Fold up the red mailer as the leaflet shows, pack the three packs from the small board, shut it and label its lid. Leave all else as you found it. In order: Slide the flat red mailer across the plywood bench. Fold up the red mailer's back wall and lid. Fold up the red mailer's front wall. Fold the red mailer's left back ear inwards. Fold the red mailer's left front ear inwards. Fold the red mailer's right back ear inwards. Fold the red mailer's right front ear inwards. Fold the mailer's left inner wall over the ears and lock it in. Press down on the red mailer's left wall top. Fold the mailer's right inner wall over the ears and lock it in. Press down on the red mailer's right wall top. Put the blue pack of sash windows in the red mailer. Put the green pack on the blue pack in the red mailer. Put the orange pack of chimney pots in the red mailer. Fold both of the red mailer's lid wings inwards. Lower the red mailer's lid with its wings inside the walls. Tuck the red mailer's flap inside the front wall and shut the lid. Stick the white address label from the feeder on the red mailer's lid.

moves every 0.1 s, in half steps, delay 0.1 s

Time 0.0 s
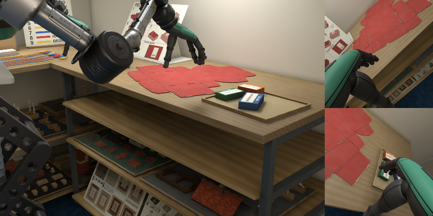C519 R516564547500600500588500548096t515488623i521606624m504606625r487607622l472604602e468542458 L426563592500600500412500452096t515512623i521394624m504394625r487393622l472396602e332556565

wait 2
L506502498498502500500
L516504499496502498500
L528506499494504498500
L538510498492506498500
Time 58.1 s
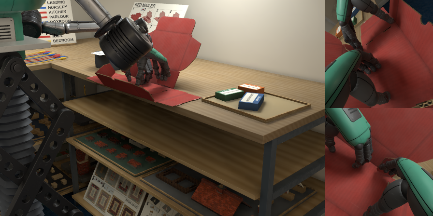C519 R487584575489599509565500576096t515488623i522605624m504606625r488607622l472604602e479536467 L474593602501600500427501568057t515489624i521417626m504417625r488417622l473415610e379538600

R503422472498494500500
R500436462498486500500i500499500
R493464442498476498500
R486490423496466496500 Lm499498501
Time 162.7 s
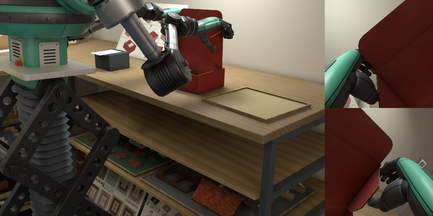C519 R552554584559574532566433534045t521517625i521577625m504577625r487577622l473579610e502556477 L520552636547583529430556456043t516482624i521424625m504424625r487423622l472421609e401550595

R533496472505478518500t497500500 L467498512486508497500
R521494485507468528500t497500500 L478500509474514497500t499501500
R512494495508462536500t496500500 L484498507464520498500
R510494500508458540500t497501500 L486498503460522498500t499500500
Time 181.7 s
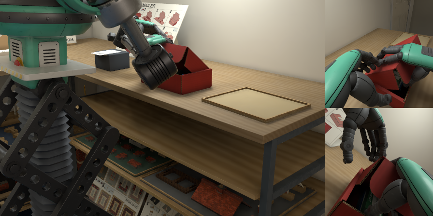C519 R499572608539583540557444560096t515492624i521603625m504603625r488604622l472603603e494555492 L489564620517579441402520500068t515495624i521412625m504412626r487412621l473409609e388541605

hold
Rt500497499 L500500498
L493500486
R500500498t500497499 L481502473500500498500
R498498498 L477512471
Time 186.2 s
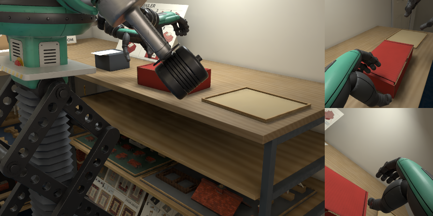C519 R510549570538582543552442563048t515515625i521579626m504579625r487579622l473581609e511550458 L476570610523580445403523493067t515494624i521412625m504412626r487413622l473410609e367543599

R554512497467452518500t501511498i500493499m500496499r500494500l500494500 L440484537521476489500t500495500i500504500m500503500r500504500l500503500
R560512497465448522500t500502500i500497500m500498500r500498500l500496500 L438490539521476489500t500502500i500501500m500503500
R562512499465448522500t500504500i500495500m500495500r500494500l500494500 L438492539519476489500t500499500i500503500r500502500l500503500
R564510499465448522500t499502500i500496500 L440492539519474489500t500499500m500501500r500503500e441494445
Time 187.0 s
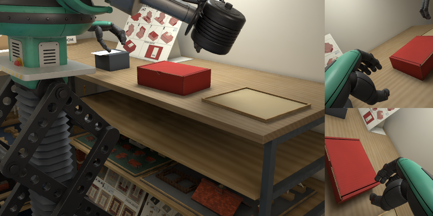C519 R531555568492599507501493600029t515525624i521568626m504570625r487568622l473570609e530525458 L451564628550585483415544469048t515483624i521421625m504419625r487419622l473418609e340538580

R526506499484474509500t500503500i500497500m500499500 L419508552531462483500t500497500i500504500m500505500r500505500l500505500
R516504499490486506500t501514497i500492498m500497499 L413514556535458480500i500503500r500505500l500504500
R508502500496494502500t500501500i500499500m500499500 L409520558537454478500t500497500i500505500m500505500r500505500l500506500
R502500500498498500500t500508498i500496499m500496500 L407524559539452478500t500497500i500505500m500505500r500505500
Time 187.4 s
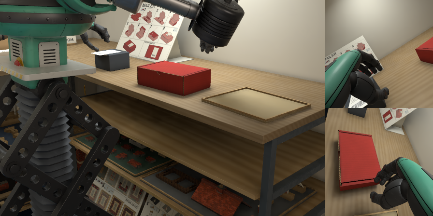C519 R537556568484598493482504598019t515530624i521563625m504566625r487565622l473568609e531523469 L435565640560578517432561460041t515480624i521425625m504424625r487425622l473423609e339546558

Rt499494502i500504501m500500501 L413522558537454480500t500497500m500504500
R502500500500500500500 L448516535523470487500m499500500
Rm500501500 L483510513t501488498i500507499m500502500
Rt500498500 Lt500498500i500501500m500501500
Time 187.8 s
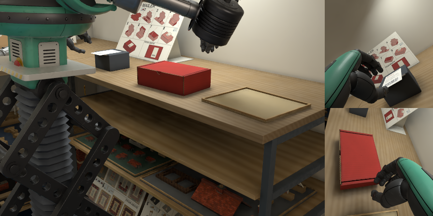C519 R537557568484598492480505598018t515531624i521563625m504565625r487565622l473568609e531523469 L418568652559562552453579459033t515477624i521430625m504428625r487429622l473427609e355558539

Lt501490498i500505499m500504499
Lt499505501i500496500m500501500
hold
L512512509i500496501e495498512
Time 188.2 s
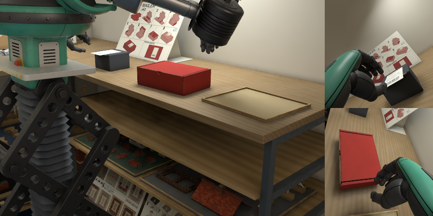C519 R537557568484598492480505598021t515529624i521564625m504565625r487565622l473568609e531523469 L418569652559562552454579459022t516470623i521434625m504431625r487429622l473427609e356559539

L527534523e500502532
L534546532t500501500e516512539
L534540532e524516535
L531524528
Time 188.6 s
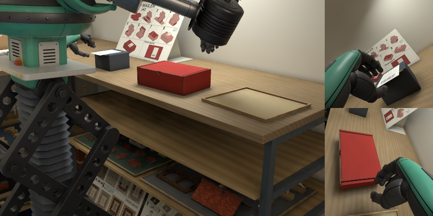C519 R537557568484598492480505598021t515529624i521564625m504565625r487565622l473568609e531523469 L422575656559561552454579459031t515476624i521430626m504430625r487429622l473427609e357560544

L527510523
L517504515
L508500506
L502500500500502500500
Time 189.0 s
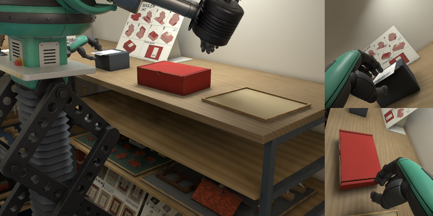C519 R537557568484598492480505598021t515529624i521564625m504565625r487565622l473568609e531523469 L428578661559561552454579459031t515476624i521430626m504430625r487429622l473427609e361562550

hold
L500500500500500500500t500496500i500506500m500504500r500505500l500505500
hold
L500498500t500496500i500506500m500504500r500505500l500505500
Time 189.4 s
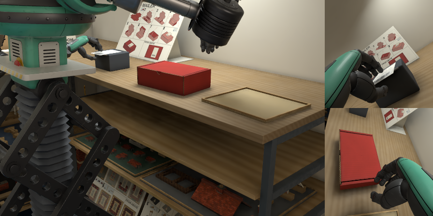C519 R537557568484598492480505598021t515529624i521564625m504565625r487565622l473568609e531523469 L428578661560562552453579460029t515475624i521431626m504431625r487431622l473428609e361562550

Lt500496500i500506499m500504500r500505500l500505500
Lt500496500i500506499m500504500r500505500
Lt500496500i500505500m500505500r500505500l500504500
Lt500496500i500504500m500505500r500506500l500504500
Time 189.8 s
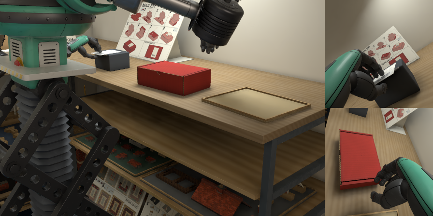C519 R537557568484598492480505598021t515529624i521564625m504565625r487565622l473568609e531523469 L428578661560562552454579460017t515470624i521440625m504436625r487438622l473435609e361562550

Lt500496500i500504500m500505500r500506500l500504500
Lt500496500i500505500m500505500r500506500l500504500
Lt500496500i500503500m500505500r500506500l500504500
Lt500496500i500499500m500505500l500504500
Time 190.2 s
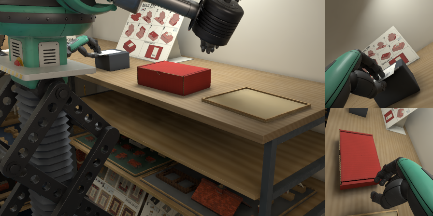C519 R537557568484598492480505598021t515529624i521564625m504565625r487565622l473568609e531523469 L428578661560562552454579460007t515465624i521444626m504443625r487445622l473440609e361562550

Lt500499500i500502500m500501500r500504500l500506500
Lt500494498i499505499m500501499r501502499l500506500
Lt501490497i499507498m500502498r501503499
Lt501488496i499507497m500503498
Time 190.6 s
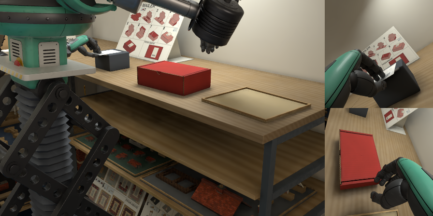C519 R537557568484598492480505598021t515529624i521564625m504565625r487565622l473568609e531523469 L428578661560561552454579460005t515464625i521445626m504444626r487448623l473446609e361562550

hold
Li500508498m500504499r500504498l500502500
hold
Li500508497
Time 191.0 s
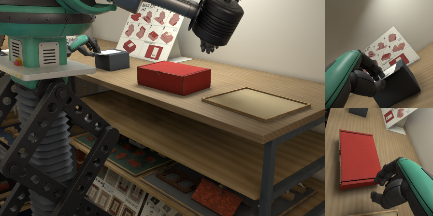C519 R537557567484598492480505598021t515529624i521564625m504565625r487565622l473568609e531523469 L428577661560561552454579460002t515462624i521446626m504445625r487448622l473449609e361562550

hold
hold
L490502492
L481498485
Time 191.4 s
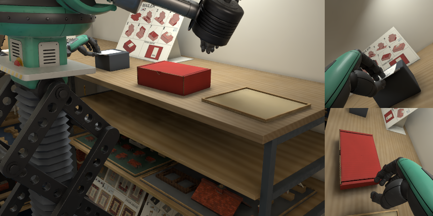C519 R537557567484598492480505598021t515529624i521564625m504565625r487565622l473568609e531523469 L428577661560561552454579460001t515461624i522446626m504445625r487448622l473450609e361562550

L473494477
L467486472
L465474470
L471462473
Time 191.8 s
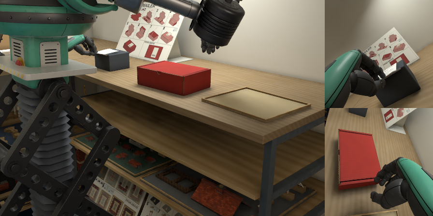C519 R538557568484598492480505598021t515529624i521564625m504565625r487565622l473568609e531523469 L424575657559562552453579460000t515460623i522448625m504447625r487450621l473450609e359561546

L481456481
L485454487e462476490
L490444492m501503498e456470502
L496430494
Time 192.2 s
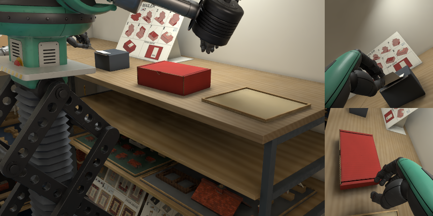C519 R538557568484598492480505598021t515529624i521564625m504565625r487565622l473568609e531523469 L419566653559562552454579459000t515459623i521448625m504447625r487452621l473450609e352557542

L502424496
R498500500500498498500l500499500 L510430493
R498500504500496498500 L535452474e449454518
R498500506500496498500t500501500i500499500 L560476457500498500500e449450520
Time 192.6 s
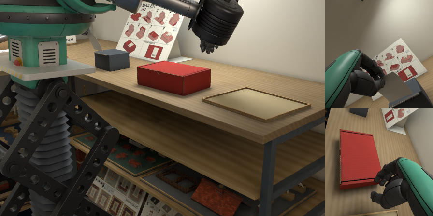C519 R537557568485598492480505598021t515529624i521564625m504565625r487565622l473568609e531523469 L421551652559562552454579460000t515459623i521448625m504447624r487452621l473450609e341549546

R498500506500496498500 L566492453e482482507
R498500504500496496500 L558496457e535536476
R496500504500496496500 L554498461500498498500e572568452
R496502504500494496500m500499500r500499500l500499500 L562502455500496500500e589568444
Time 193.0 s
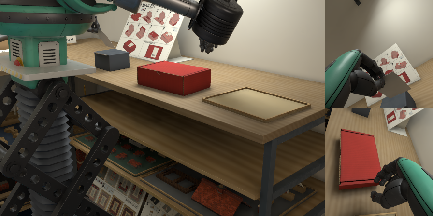C519 R537557569487599491477506597019t515530624i521564625m504565625r487565622l473567609e531523471 L433549643559561553454579459000t515459623i522448625m504447624r487452621l473450609e338546546

R496500506500492496500 L579504444500496502500e591556444
R496500508500492496500 L591504434500496500500e585542448
R496502508500494494500 L596504431500496500500e589532442
R496502506500494496500 L577502444e564520459
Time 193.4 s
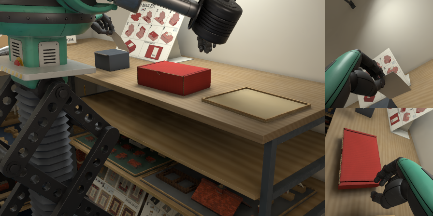C519 R536557570491599491472506596019t515530624i521564625m504564625r487564622l473566609e531523472 L451550630557561554456579458000t515459623i522448625m504447624r487452621l473450609e357558534

R498498504502496498500 L542498470e510504498
Le466494530
Le452488542
Le454488542
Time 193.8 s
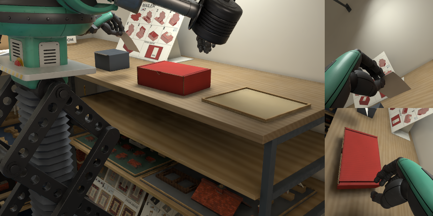C519 R536557571492599491470506595019t515530624i521564625m504564625r487564622l473566609e531523473 L459550624557562555456579457000t515459623i522448625m504447624r487452621l473450609e363561531

Le460486540
Le464486538
Le464484538
Le466482540
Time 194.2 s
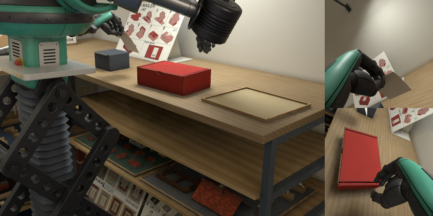C519 R536557571492599491470506595019t515530624i521564625m504564625r487564622l473566609e530523473 L459550625557562555455579458000t515459623i522448625m504447624r487452621l473450609e354558539

L500498500e466480544
R498500502500498498500t500501500 L525500483500498500500e499500526
R498500504500494496500r500499500 L562504455500496500500e551532488
R498500506500492494500t500503500i500498500m500499500l500499500 L591502434500496500500e584548468
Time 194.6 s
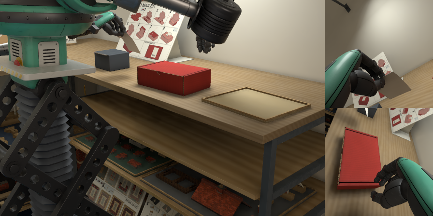C519 R535557571493599491469506595019t515530624i521564625m504564625r487564622l473566609e530523473 L462550622556562555456579457000t515459623i522448625m504447624r487452621l473450609e349555547

R498502508500492494500t500501500i500499500l500500501 L600502429500496500500e583540484
R496500508500492496500l500499500 L600502429e571530514
R494500510500492496500l500499500 L596502431498498500500e566524537
R494500510500492494500 L596504431498496500500e571522554
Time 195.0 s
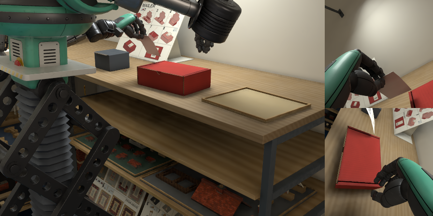C519 R535557573498600491464507593016t515531624i521562625m504563625r487563622l473566609e530522475 L484551607555562557457579456000t515459623i522448625m504447624r487452621l473450609e366564544

R496500508500492494500r500499500 L596504431e579516562
R496502508502492494500m500499500 L598504431500498500500e589510564
R496502508502494494500 L598502431500498500500e599502563
R496500506500494496500 L573502448500498500500t502494498i499506498e578496546
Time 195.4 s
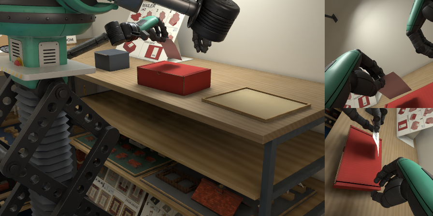C519 R534558575502600492459508591016t515531624i521562625m504562625r487563622l473565609e530522477 L504552592553562558458579455000t515459623i522448625m504447624r487452621l473450609e383567556

L531500476e537496522
hold
L498498500
hold
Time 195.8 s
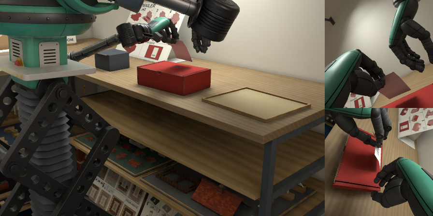C519 R534558575504600492457509590016t515531624i521562625m504562625r487562622l473565609e530522478 L511552587552562559459579454000t515460623i521449625m504447624r487452621l473450609e394567562

hold
hold
L498500502
hold
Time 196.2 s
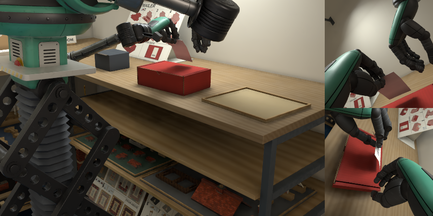C519 R534558575504600492457509590016t515531624i521562625m504562625r487562622l473565609e530522478 L511552587553562558459579454000t515460623i521449625m504447624r487452621l473450609e394567562

hold
hold
L506518502496506496500
R500500500 L512536505492510492500
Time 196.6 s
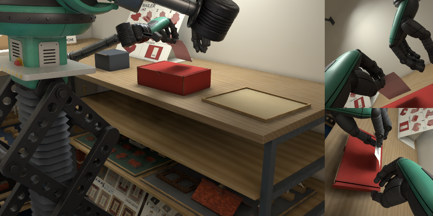C519 R534558575504600492457509590016t515531624i521562625m504562625r487562622l473565609e530522478 L511552587553562558459579454000t515460623i521449625m504447624r487452621l473450609e394567562

L508542504492506492500
R498502506500498500500 L498538500
R495506524496486498500 L489534489
R492510546494476496500 L483530481
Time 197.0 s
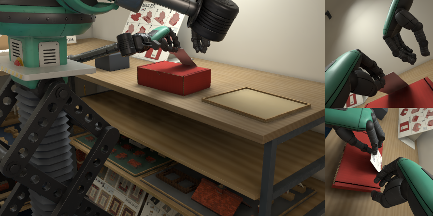C519 R534558576504600492456509589016t515531624i521562625m504562625r487562622l473565609e530522479 L512561588558561554460579453000t515460623i521449625m504447624r487452621l473450609e391567562

R481514555494476496500 L481528481
R473518555496482496500 L483526485
R463522550 L487522487
R460524546 L489520487
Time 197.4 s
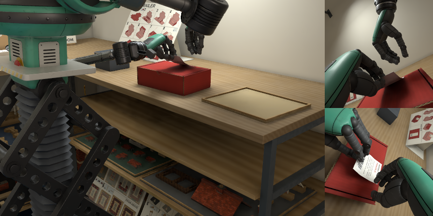C519 R529562587508599489443514581016t515531624i521562625m504562625r487562622l473565609e526520493 L508566584558561553460579453000t515460623i521449625m504447624r487452621l473450609e386567560

R462528536500500500500 L493520490
R473532529 L492520492
R485536515 L494516494
R496540506 L496514496
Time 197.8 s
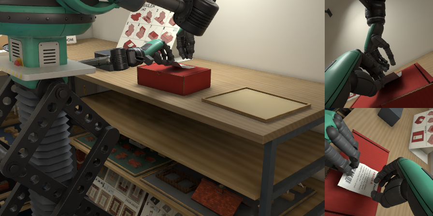C519 R522568595508599488442514580016t515531624i521562625m504562625r487562622l473565609e521522501 L506571582558561553460579453000t516460623i521449625m504447624r487452621l473450609e384567560

R500538498
R502532496
R502518498
R502514496 L500500500
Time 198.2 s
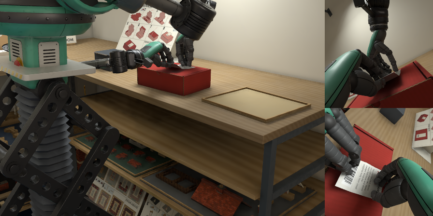C519 R522575595508599489442513581015t515531624i521561625m504562625r487562622l473565609e519524501 L506572582558561553460579453000t516460623i521449625m504447624r487451621l473450609e383567559

hold
Ri501502501
Rm500501501 Lt500495499i499505498m500501500
Lt500498500i500502500
